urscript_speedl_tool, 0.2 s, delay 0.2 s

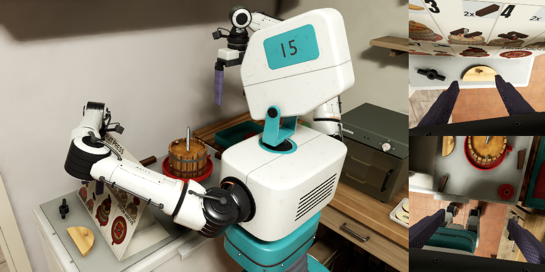R 113 386 1010, 0 100 0, 75 0 66, 128. L -354 658 848, -12 98 -16, 75 -1 -66, 74. Base. Camera 861, 2 47 88, 100 -4 0

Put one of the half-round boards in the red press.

speedl(in_tool([0.000, 0.000, 0.000, 0.00, 0.00, 0.00]), a=5) # right
rq_move(0) # right
speedl(in_tool([-0.023, -0.013, 0.102, -0.16, -0.11, -0.69]), a=5) # left
rq_move(174) # left
set_base([0.000, 0.000, 0.00])
